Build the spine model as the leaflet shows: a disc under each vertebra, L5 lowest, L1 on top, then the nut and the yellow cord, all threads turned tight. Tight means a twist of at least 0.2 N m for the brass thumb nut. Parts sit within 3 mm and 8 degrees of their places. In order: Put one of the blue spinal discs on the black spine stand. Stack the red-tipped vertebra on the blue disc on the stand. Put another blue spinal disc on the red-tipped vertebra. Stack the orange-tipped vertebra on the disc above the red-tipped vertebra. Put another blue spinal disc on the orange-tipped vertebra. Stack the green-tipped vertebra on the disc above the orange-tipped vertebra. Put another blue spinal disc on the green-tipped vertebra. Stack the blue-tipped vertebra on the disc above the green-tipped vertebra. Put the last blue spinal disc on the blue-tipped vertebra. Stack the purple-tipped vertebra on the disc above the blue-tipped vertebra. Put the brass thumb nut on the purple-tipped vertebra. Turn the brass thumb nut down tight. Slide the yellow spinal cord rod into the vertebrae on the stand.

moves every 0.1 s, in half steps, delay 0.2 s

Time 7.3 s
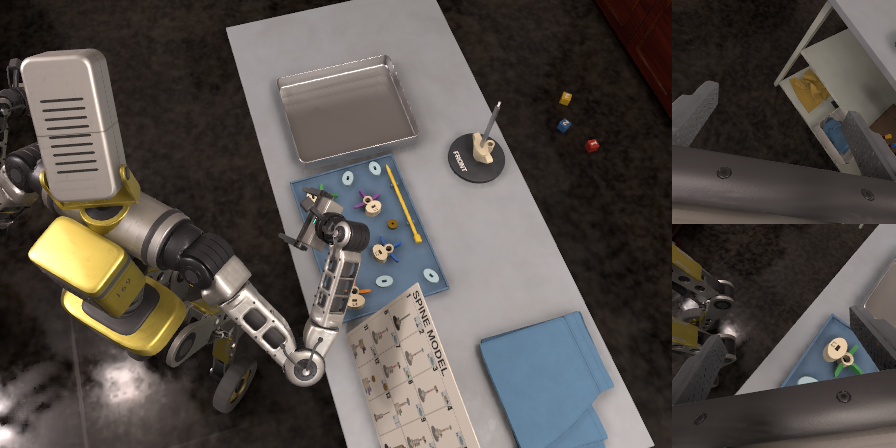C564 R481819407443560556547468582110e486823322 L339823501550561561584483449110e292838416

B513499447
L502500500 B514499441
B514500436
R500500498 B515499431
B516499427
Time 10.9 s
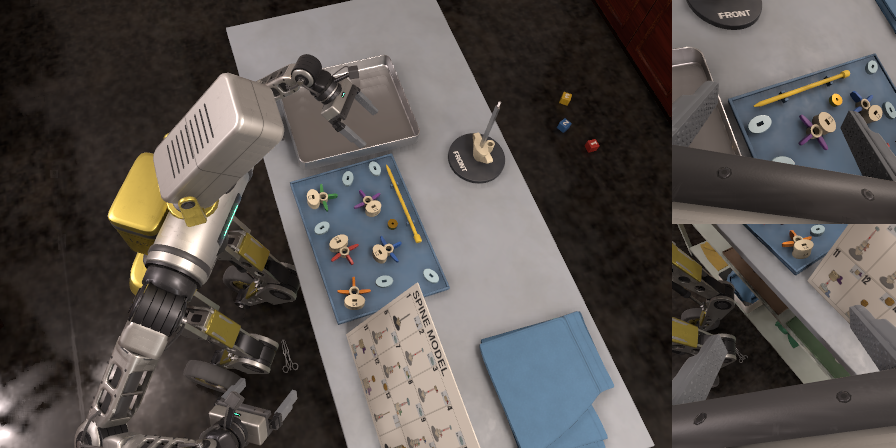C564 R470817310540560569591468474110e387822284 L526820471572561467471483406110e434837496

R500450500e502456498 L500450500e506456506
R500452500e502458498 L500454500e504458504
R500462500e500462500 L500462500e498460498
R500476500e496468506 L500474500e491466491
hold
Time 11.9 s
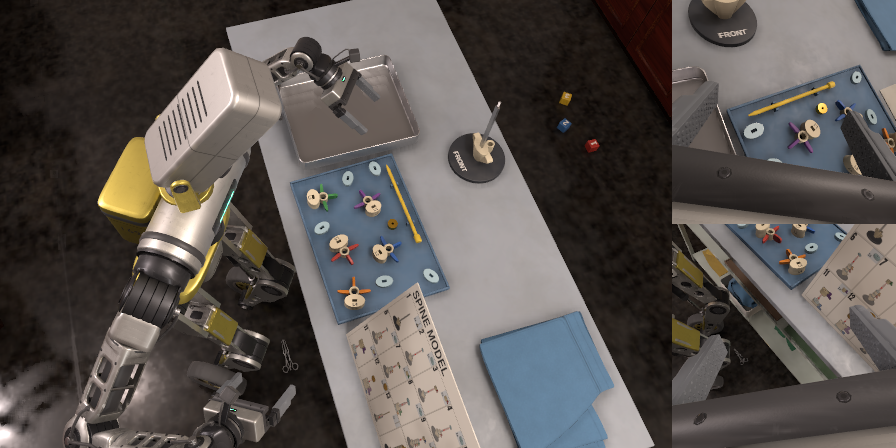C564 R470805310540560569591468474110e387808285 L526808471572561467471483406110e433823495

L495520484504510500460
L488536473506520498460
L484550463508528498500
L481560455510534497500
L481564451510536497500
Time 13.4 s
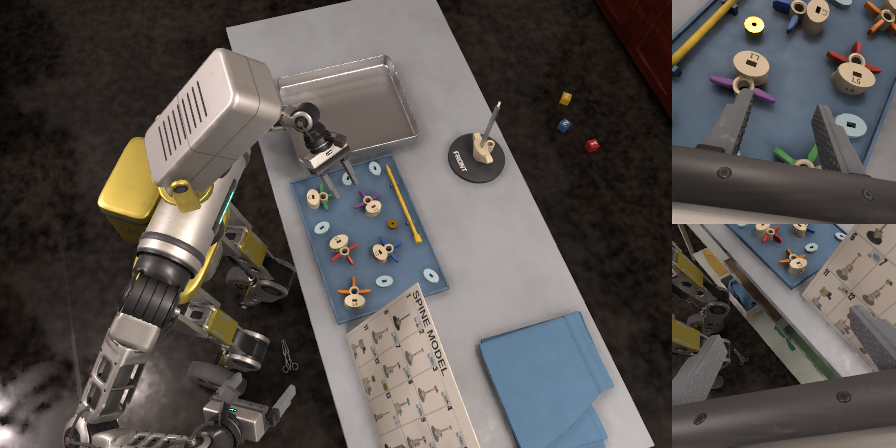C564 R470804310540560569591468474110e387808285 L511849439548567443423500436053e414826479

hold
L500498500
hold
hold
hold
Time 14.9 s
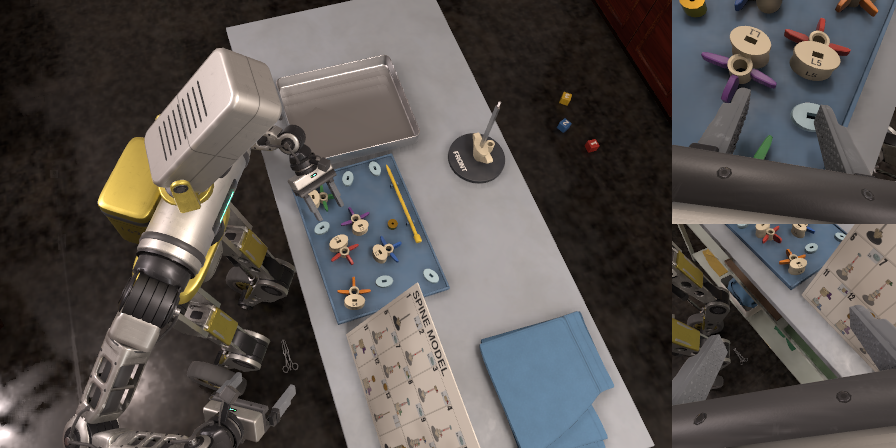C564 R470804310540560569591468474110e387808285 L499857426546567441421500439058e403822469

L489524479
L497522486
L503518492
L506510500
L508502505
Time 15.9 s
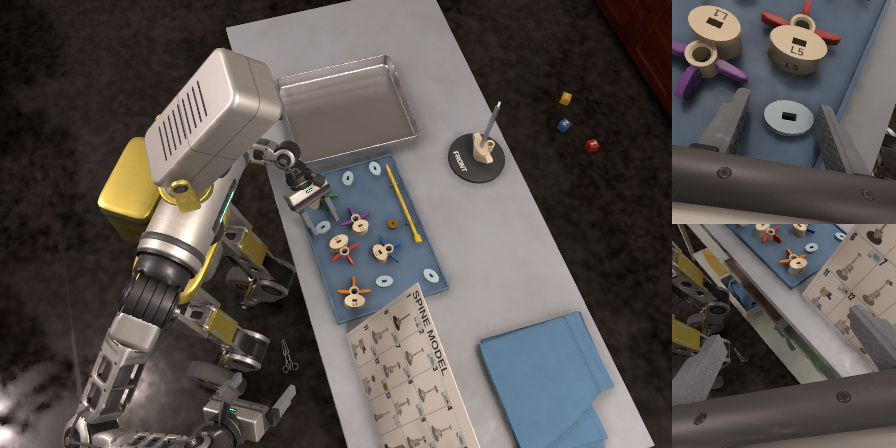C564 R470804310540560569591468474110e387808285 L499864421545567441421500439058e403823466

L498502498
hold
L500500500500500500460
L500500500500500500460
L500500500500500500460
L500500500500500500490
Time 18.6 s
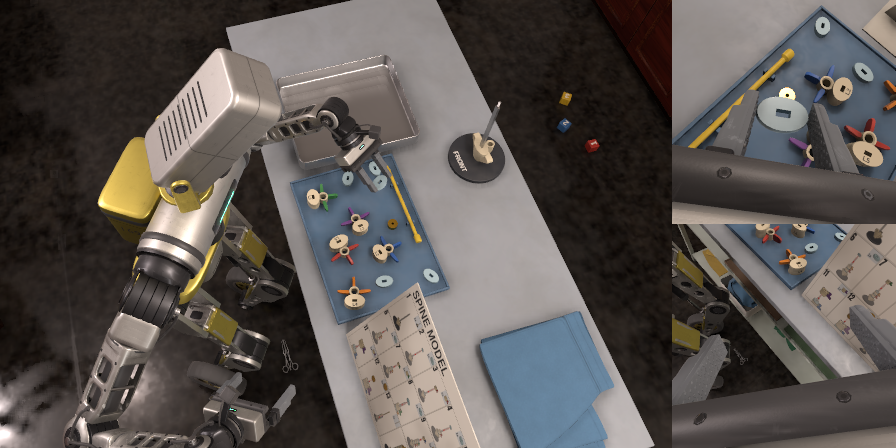C564 R470804310540560569591468474110e387808285 L539827441560567457441500419045e454837477

L575432545500472500500e599470512
L575432547500472500500e593458520
L575432547500472500500e583444539
L577436547502470498500e575436541
L579440549502470498500e565430542
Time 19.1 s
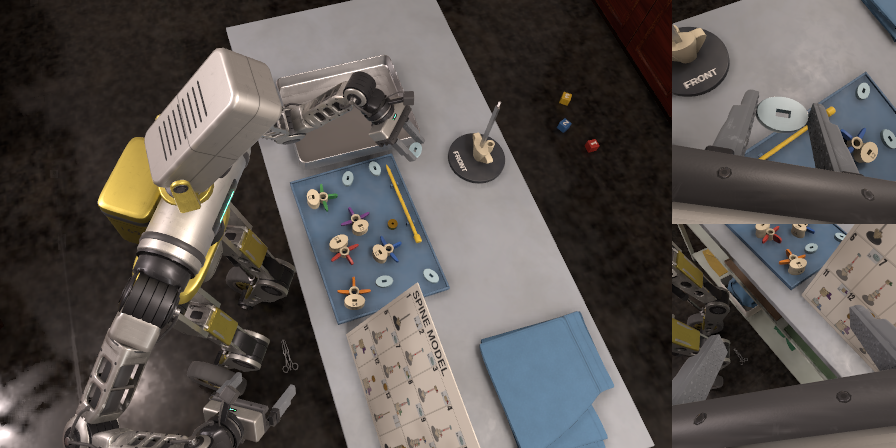C564 R470804310540560569591468474110e387808285 L558810452568567472462500407045e480828483

L581448551500468498500e560434528
L586456555500468500500e554434523
L588466557500466500500e549436515
L590476559500466498500e548446499
L592490556500466498500e544450495
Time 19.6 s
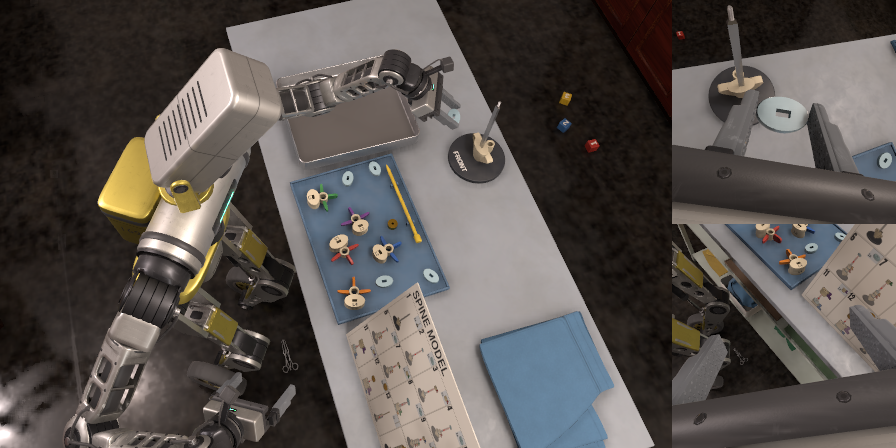C564 R470804310540560569591468474110e387808285 L580795467573568494491500400045e496809491

L592502556502466498500e542448493
L583510553502468498500e536452492
L571516544500474498500e529458490
L550516529500482498500e521472489
L531512516500488500500e513482491
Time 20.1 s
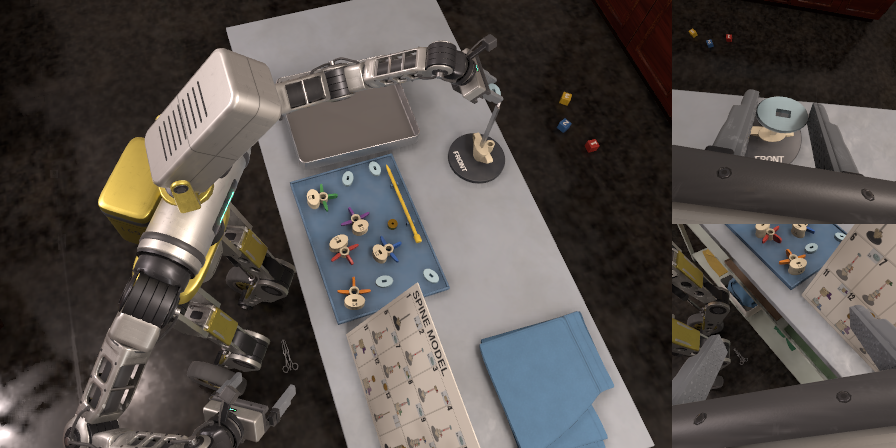C564 R470804310540560569591468474110e387808285 L605795483571568519525500403045e507796488

L514508505e508494494
Le502500498
hold
L500502498
hold
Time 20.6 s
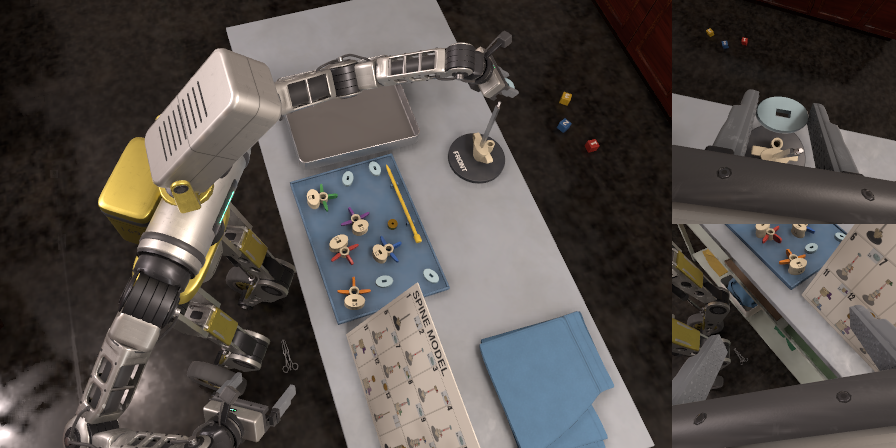C564 R470804310540560569591468474110e387808285 L609796486570567522530500405045e509793487

hold
L495500490
L489502481e495500508
L484502469500502500500e491496515
L482504463
L484510473
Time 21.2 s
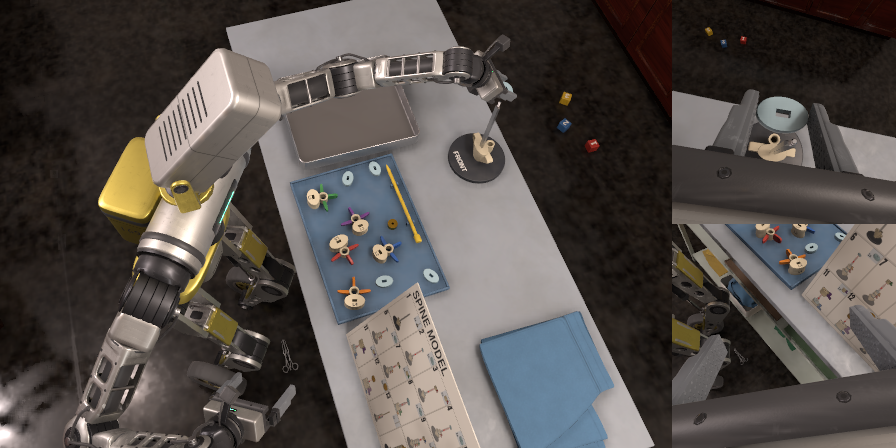C564 R470804310540560569591468474110e387808285 L607797482571567522530500405045e508793489

L493516486
L498514496
L500512498
L500512500
L500514500
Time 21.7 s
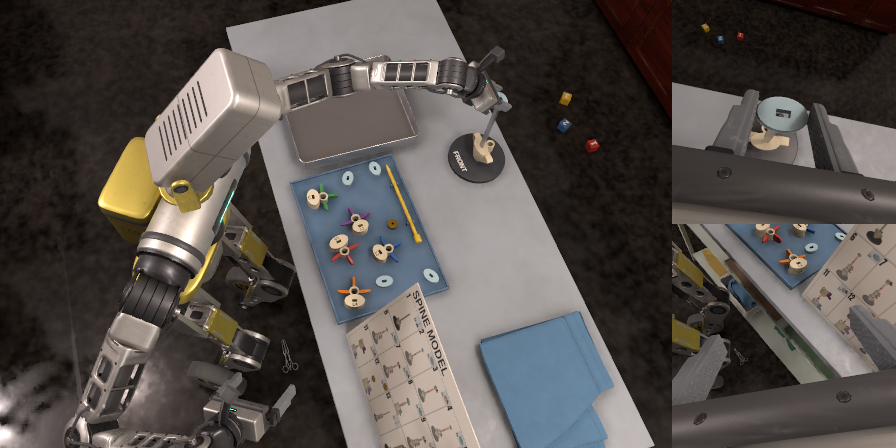C564 R470804310540560569591468474110e387808285 L605800478571568522529500404045e506795489

L500516500
L500518500
L500520500
L500520500
L500526500
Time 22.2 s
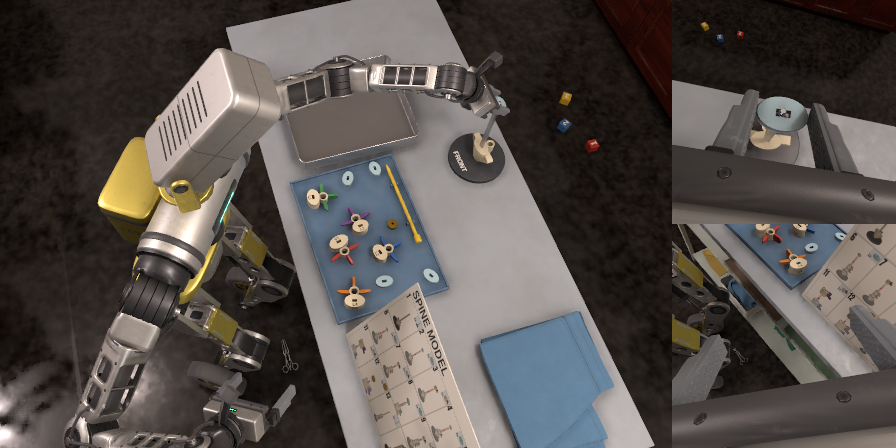C564 R470804310540560569591468474110e387808285 L605805478570568522529500404045e505797490

L500536500
L500552500
L500566500
L500574500
L500576500
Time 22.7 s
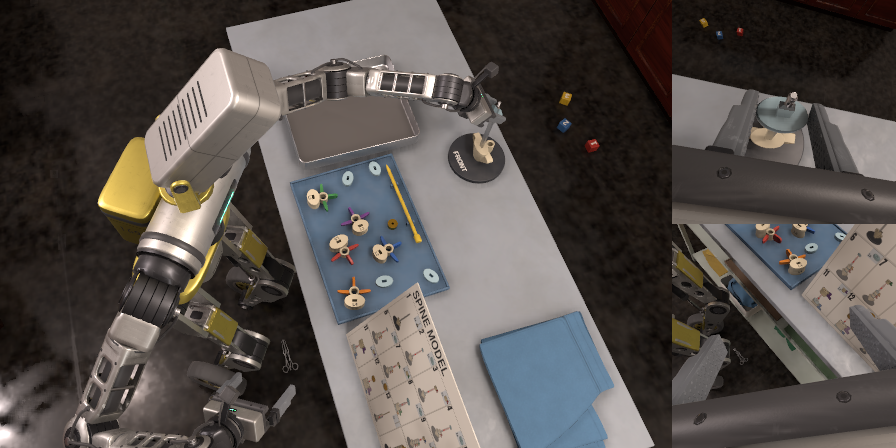C564 R470804310540560569591468474110e387808285 L605818478571568522529500404045e502801491

L500576500
L500576500
L500576500
L500572500
L498564500
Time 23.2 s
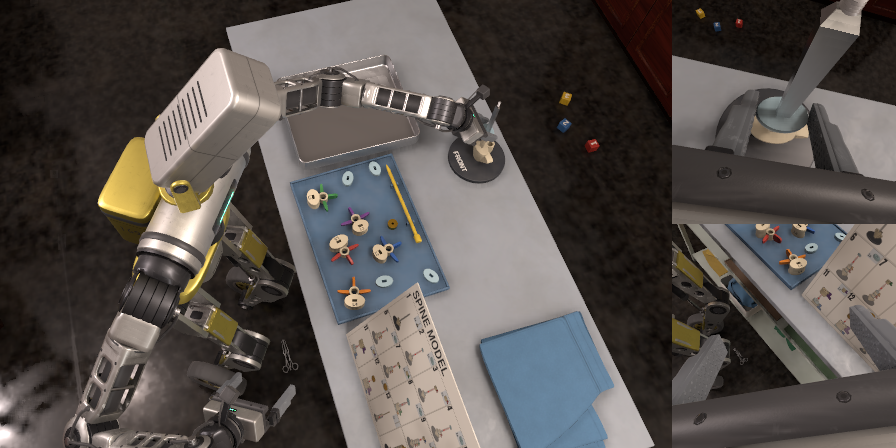C564 R470804310540560569591468474110e387808285 L605837478570568522529500404045e499807489

L498552500
L500536500
L500522500
L500512500
hold
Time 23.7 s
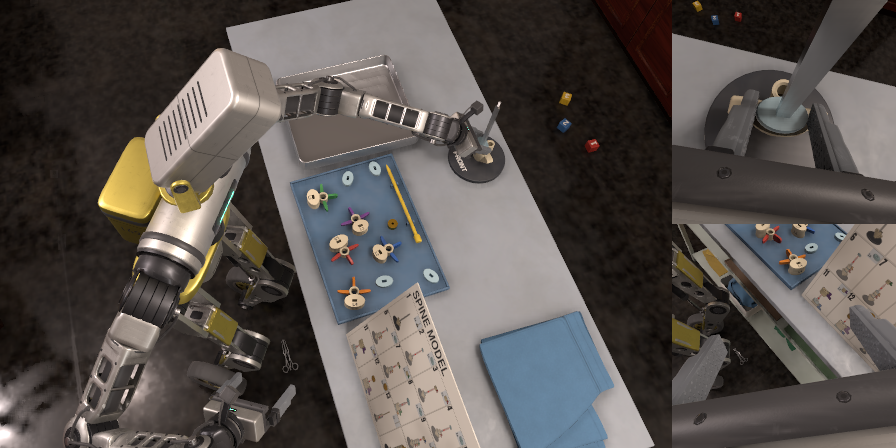C564 R470804310540560569591468474110e387808285 L605849478571568522529500404045e497811487

hold
L498504500502500502516
hold
L500502498500502500500
hold
hold
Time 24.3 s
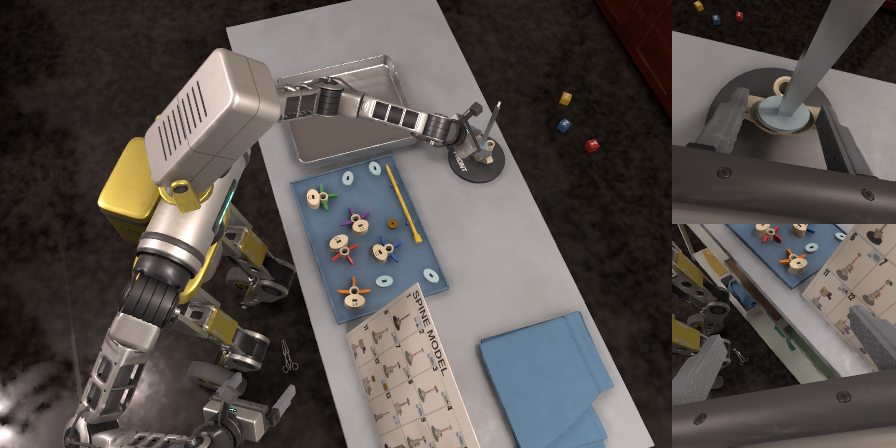C564 R470804310540560569591468474110e387808285 L605850478570568522529501404061e497811487

L490492497
L478486493
L459476487
L445470481500502500504
L436470472500510500500
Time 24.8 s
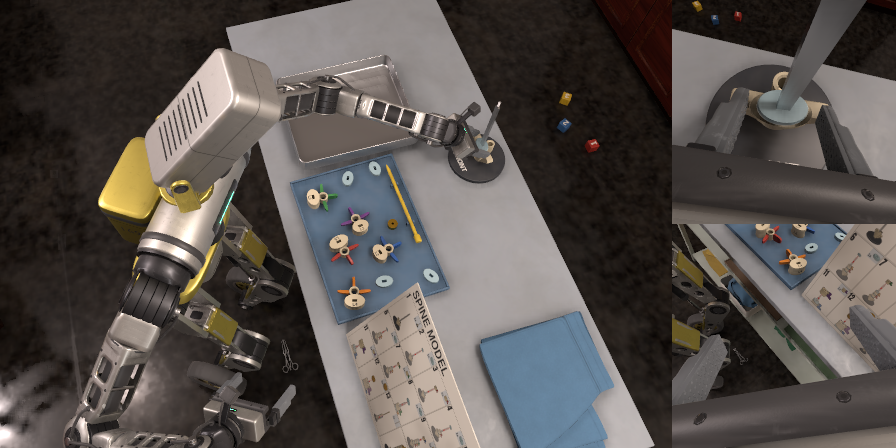C564 R470804310540560569591468474110e387808285 L600847476571567522529500404061e494811491

L432476462500518500500
L429484452500528502500
L428492444500534502500
L430496440498538500500
L430498440498540500500
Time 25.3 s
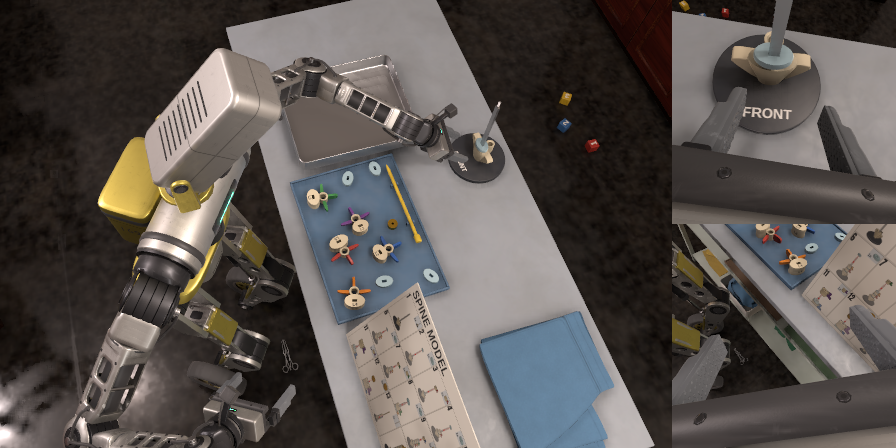C564 R470804310540560569591468474110e387808285 L582841465574567508510501400065e483805503

L430498440500542500500
L428498440500542502500
L428498440498540502500
L428496442498540500500
L428498442500540500500
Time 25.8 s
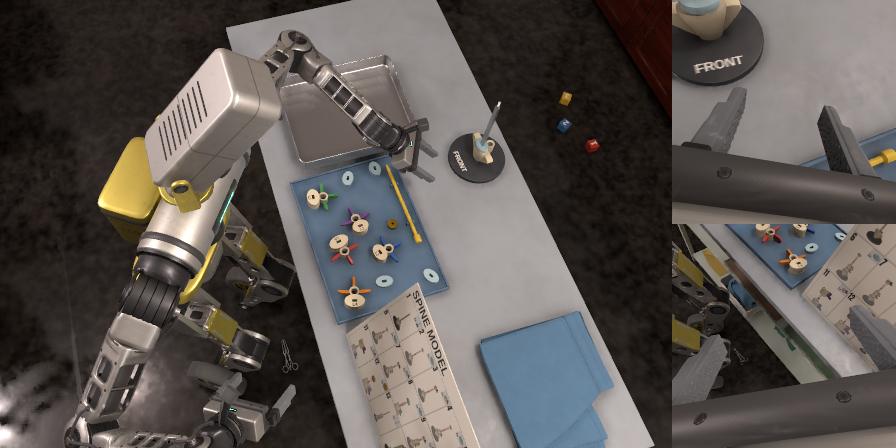C564 R470804310540560569591468474110e387808285 L564841451572567482476501403065e475792513

L428498442500540500500
L426496442500540500500
L426496442500540500500
L426498442498540502500
L424500445498540502500
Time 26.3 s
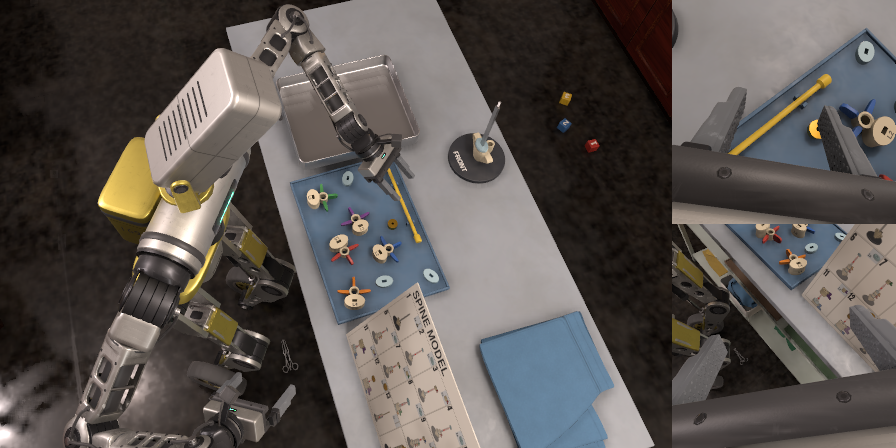C564 R470804310540560569591468474110e387808285 L544840435561567457442501419065e475778516

L418510443500538500500
L416522443500532500500
L423534453500522500500
L436542462500514500500
L454536475
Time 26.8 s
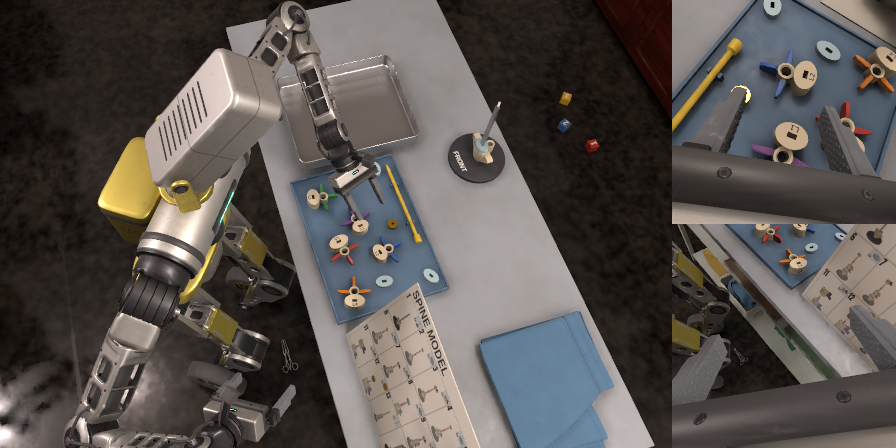C564 R470804310540560569591468474110e387808285 L523843420543567440418500442065e472785516

L473524486e469548492
L488514495e478528495
Le492508500
hold
hold
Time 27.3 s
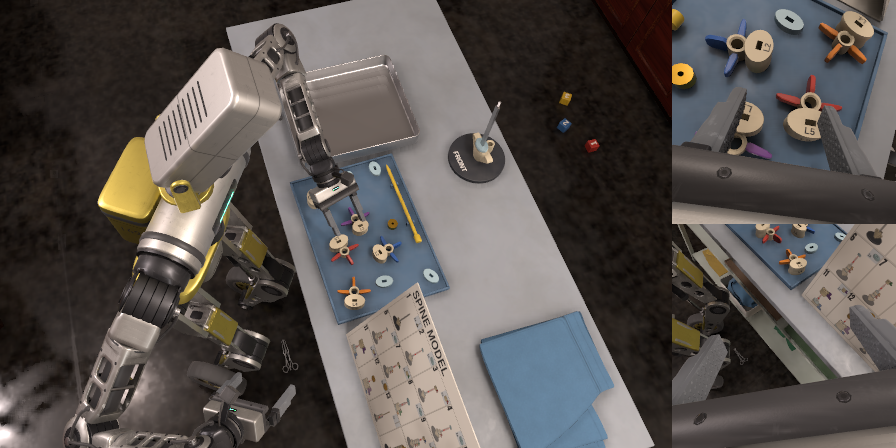C564 R470804310540560569591468474110e387808285 L514850415541567438416500446065e466796514

L494506496e490514497
L487514491e477532491
L479526485e463550484
L473534482e453558479
L473536482e448556475
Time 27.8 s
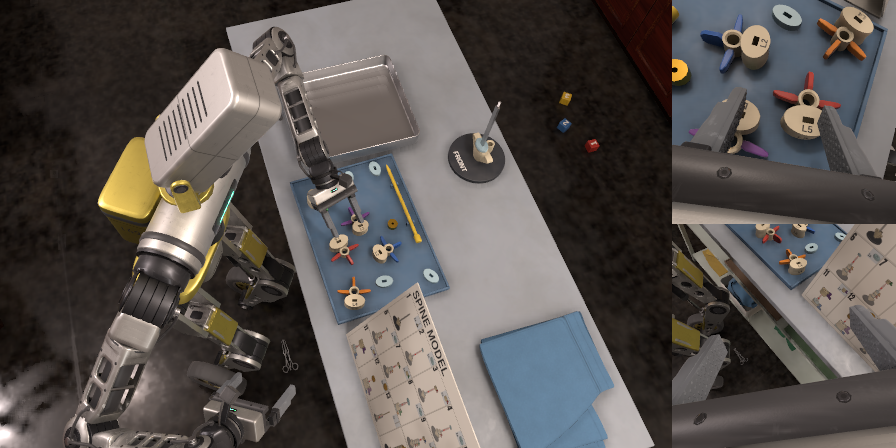C564 R470804310540560569591468474110e387808285 L512853413541567438416500446065e462802513

L479532483e454548475
L489530487e467536478
L497526490e479528481
L502522494e485522485
L504516494e489518487
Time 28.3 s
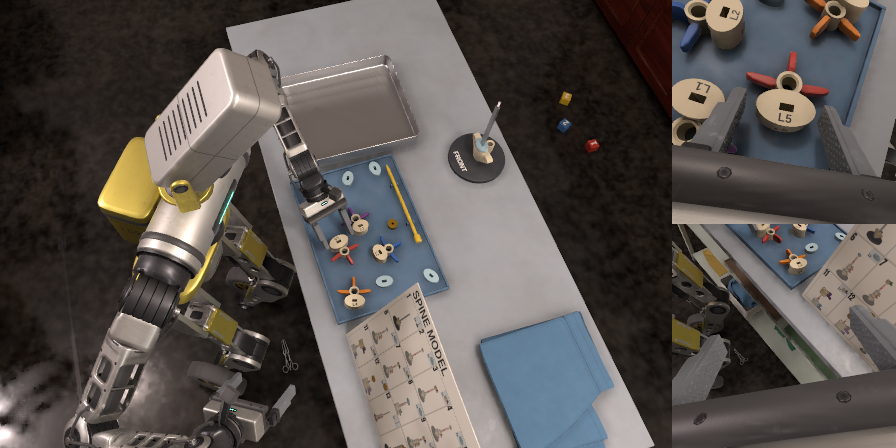C564 R470804310540560569591468474110e387808285 L507862409541567438416500446065e451814506

L502510496e494508492
Le498502498
hold
L500500500498500500460
L500500500498500500460
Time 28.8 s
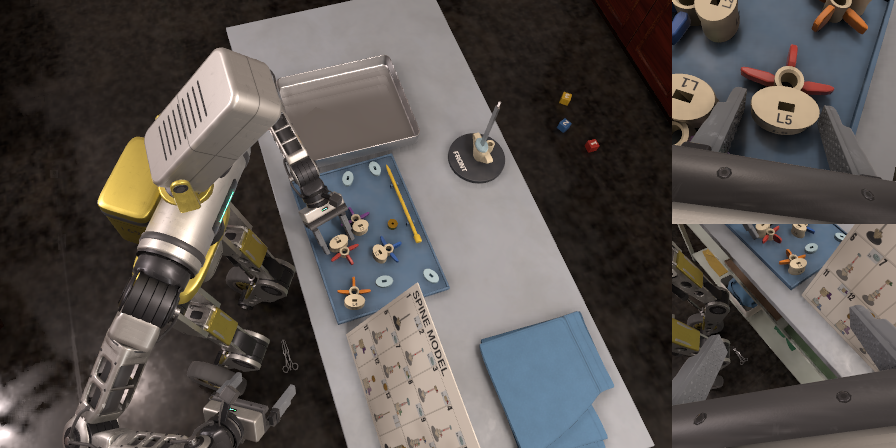C564 R470804310540560569591468474110e387808285 L507864408541567438416500446065e450816504

L500500502500500500460
L500500500500500500490
L500500500500500500490
L500500500500500500490
hold
hold
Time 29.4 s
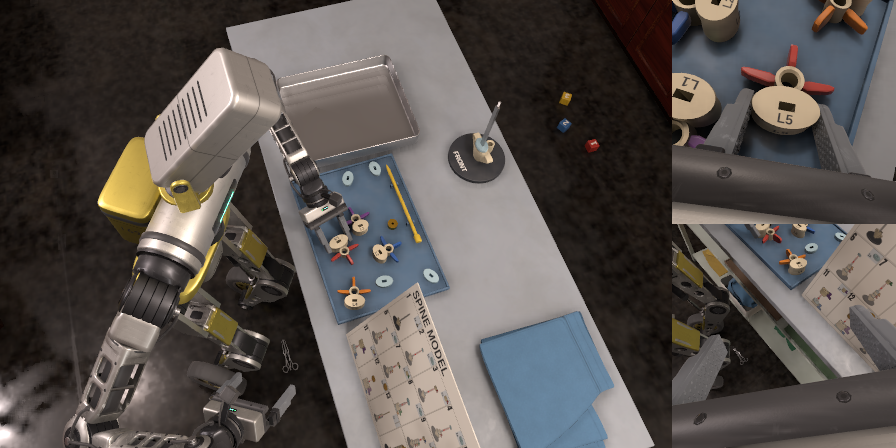C564 R470804310540560569591468474110e387808285 L507864408541567438416500445053e450816505

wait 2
L506488500e498506496
L514472499e498508494
L522452497e514502497
L530438498
L538432506500496500500
L547432517500490500500
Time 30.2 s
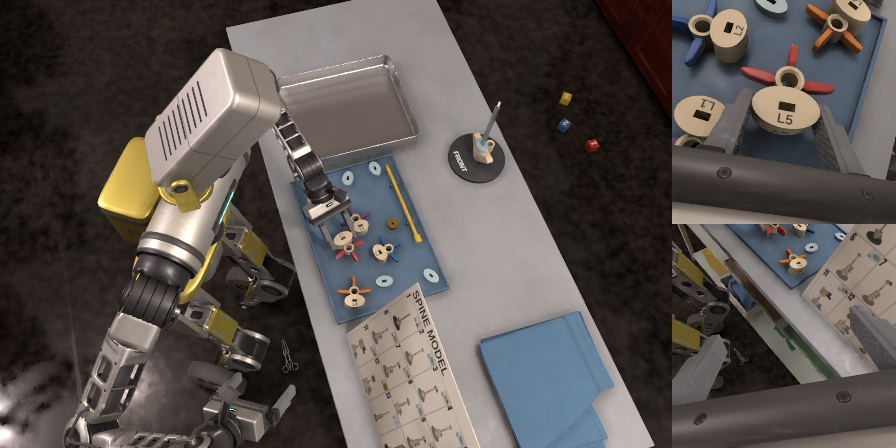C564 R470804310540560569591468474110e387808285 L512855408541567438416500445053e453816504

L556432533500484500500
L565434546500478500500
L569434554500474500500
L572434558500472500500
L572436560500470500500
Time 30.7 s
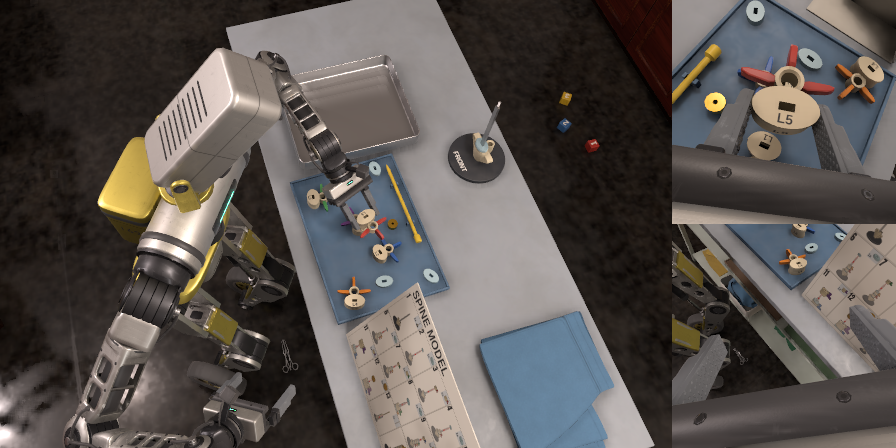C564 R470804310540560569591468474110e387808285 L530834419551567446428499431053e462810508

L570438560502470500500
L570436560502472498500e535470508
L572436560500472498500
L570436560500472500500
L570436558500472500500
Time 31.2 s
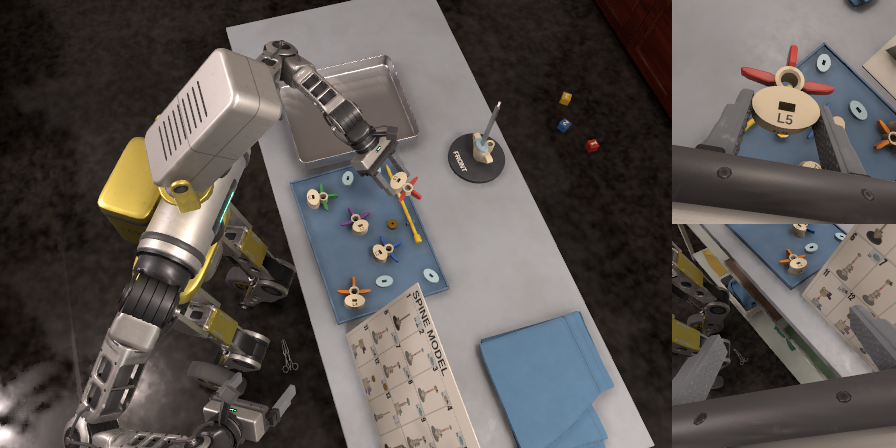C564 R470804310540560569591468474110e387808285 L547819434563567461447500415053e470803510

L570436560500472500500
L570438562500470500500
L572442564500470498500
L574448564502470498500
L576458567502468500500e543478485
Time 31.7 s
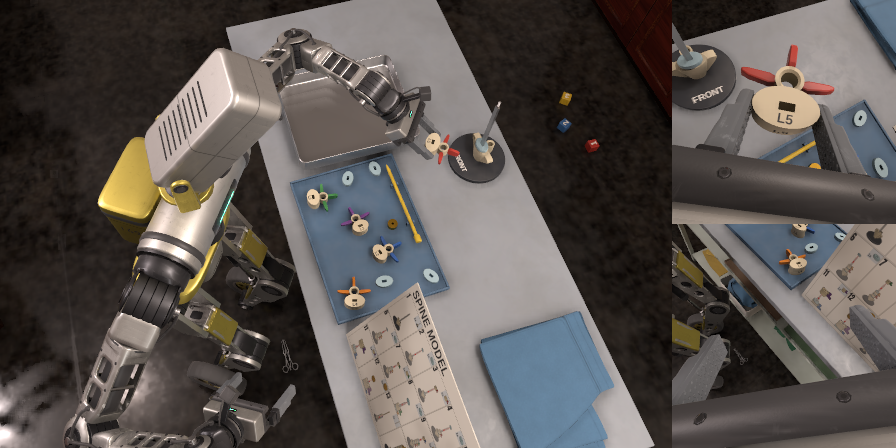C564 R470804310540560569591468474110e387808285 L568800453572567481475500403053e481793510

L579464571500466500500
L581474573500466498500
L583484573500466498500
L583494573500466498500
L581502571502466498500
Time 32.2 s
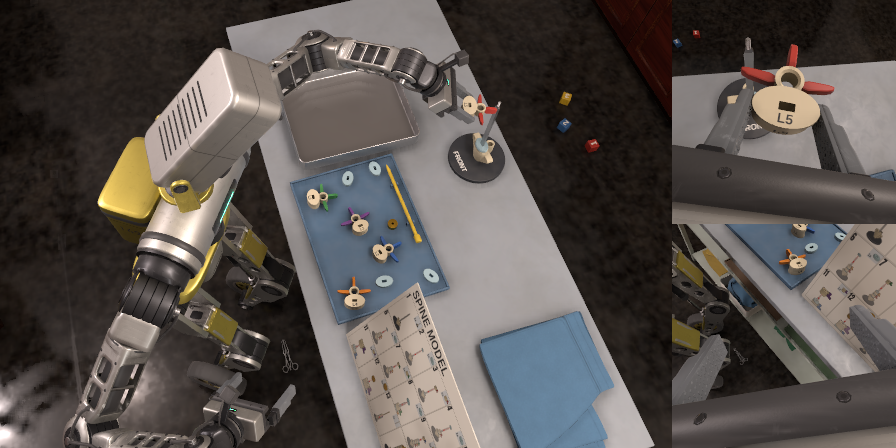C564 R470804310540560569591468474110e387808285 L588793470574568502503499400053e494791503

L572512566502468500500
L562516556502472500500
L545514539502480498500
L527508522502490498500
L513504509500496498500
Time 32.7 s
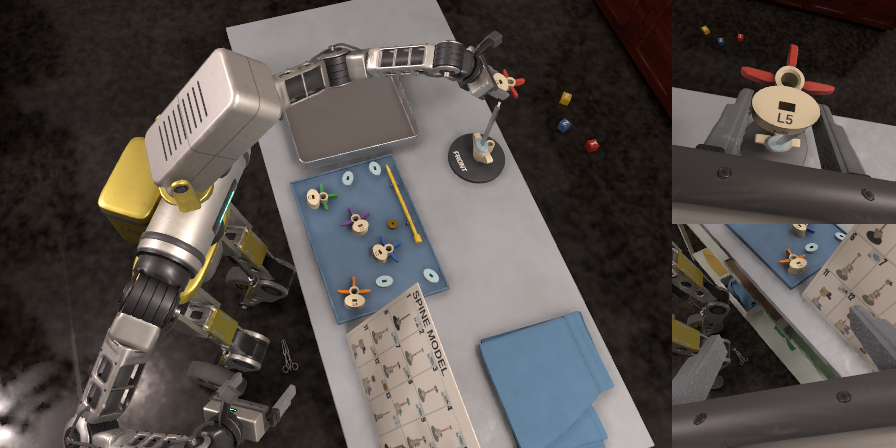C564 R470804310540560569591468474110e387808285 L606796487570568522530500405053e505791493

hold
hold
L500500500
L500500498
L497500490
L495500476
